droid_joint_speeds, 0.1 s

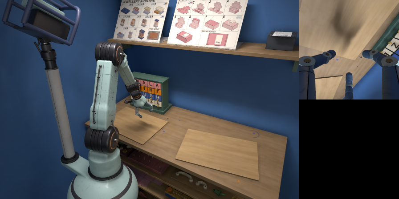R joints -19 16 122 -30 18 47, 466 129 161, 37 0 -93, 93 -2 37, 71, tips 0 -44 147, 37 22 146, -38 22 146. Torso joints 307. Base. Camera -457 -600 871, 71 52 -47, 56 -82 -6

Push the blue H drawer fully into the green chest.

done
